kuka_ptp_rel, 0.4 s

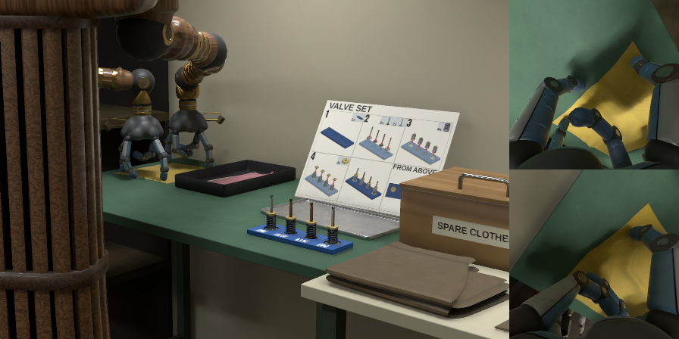R joints 14 83 -107 39 99 -74 -120, 904 -173 858, 0 0 -100, -82 57 0, 0, tips 0 35 115, 94 0 179, 0 -7 140, -94 0 179. L joints 12 76 -94 75 78 -83 -61, 733 -61 859, -1 0 -100, 57 82 0, 172, tips 0 97 179, 36 0 180, 0 -94 179, 26 0 114. Torso joints 337. Base. Camera -1744 -708 1377, 97 11 -20, 12 -99 0

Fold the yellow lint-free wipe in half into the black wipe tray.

R: PTP_REL {A1 0.12, A2 0.06, A3 -0.02, A4 0.27, A5 -0.03, A6 0.03, A7 0.15}
L: PTP_REL {A1 0.04, A2 0.02, A3 -0.01, A4 0.13, A5 -0.02, A6 -0.01, A7 0.08}
L: GRIP(172.4)
L: SET_index({index_x 6.5, index_y -2.7, index_z -1.6})
